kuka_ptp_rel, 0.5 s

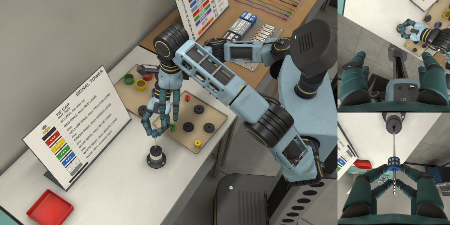R joints 66 24 -59 91 -102 71 74, 536 42 231, 18 62 -77, -96 29 0, 19, tips 18 -17 132, 19 18 132, -19 8 129, -19 -9 129. L joints 151 6 -134 55 -26 106 -57, 468 100 516, 0 0 -100, 0 -100 0, 112, tips 19 66 131, 19 -66 131, -19 -66 131, -19 66 131. Torso joints 709. Base. Camera 421 740 1331, 5 -58 -81, -100 -9 0

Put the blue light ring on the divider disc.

R: PTP_REL {A1 -7.81, A2 -0.22, A3 -3.67, A4 -4.18, A5 -3.60, A6 -8.64, A7 -5.88}
R: GRIP(4.6)
